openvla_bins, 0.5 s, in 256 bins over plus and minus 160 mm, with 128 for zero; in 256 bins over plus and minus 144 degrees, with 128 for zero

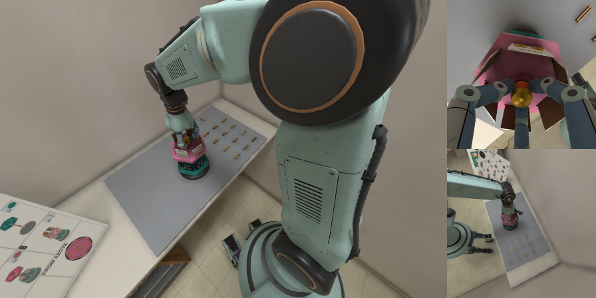R -143 -33 572, 0 59 81, 85 42 -31, 23, tips 0 -19 146, 17 10 146, -17 10 146. Base. Camera 1498, 0 -59 -81

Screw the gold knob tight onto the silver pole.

128 128 128 128 127 127 52 128 119 131 139 134 132 120 133 131 128 128 128
